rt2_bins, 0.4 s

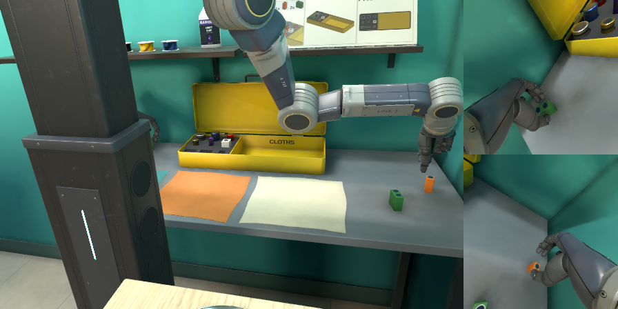R 351 -622 84, 4 -3 -100, 97 -25 5, 37, tips 15 21 124, 24 73 125, 6 73 125, -10 41 66, -21 39 60. L 535 289 37, 4 -1 -100, -88 47 -4, 34, tips 15 -22 125, 24 -71 126, 7 -71 125, -10 -40 66, -22 -39 59. Base. Camera -551 -370 480, 88 27 -39, 26 -96 -6

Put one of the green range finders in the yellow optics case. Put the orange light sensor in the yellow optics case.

0 129 120 126 128 128 127 158 128 128 128 128 128 128 128 128 128 128 128 128 128 128 128 128 128 128 128 128 128 164 128 128 128 128 128 128 128 128 128 128 128 128 128 128 128 128 128 128
